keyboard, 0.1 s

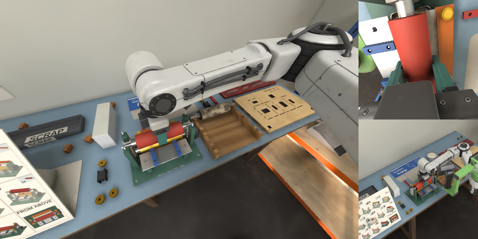R -67 354 229, 0 100 0, -39 0 92, 49. Base. Head -25 50. Camera 466, 0 76 64, 100 0 0

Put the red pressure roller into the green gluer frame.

> z13
